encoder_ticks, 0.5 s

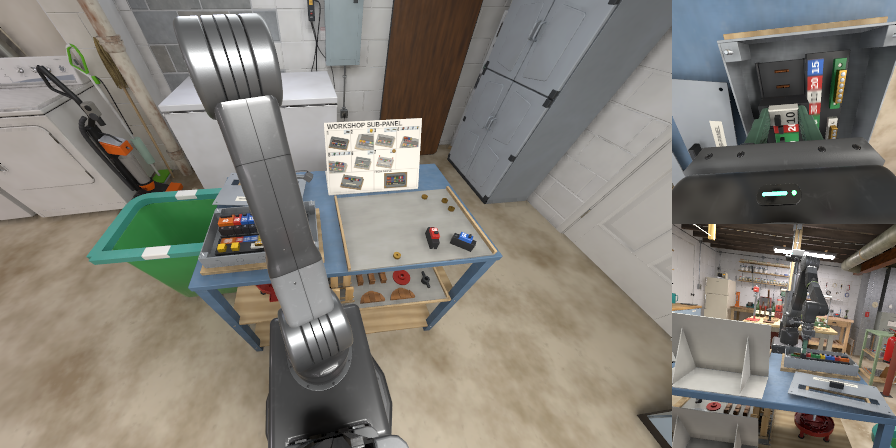R joints -15 34 95 0 52 -72, 512 50 103, -1 0 -100, -100 6 1, 39. Torso joints 457. Camera -90 -14 667, 66 -12 -74, -18 -98 0
1883,2436,3124,2049,2635,1229,39,457

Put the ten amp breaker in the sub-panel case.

1881,2463,3136,2049,2596,1231,0,457
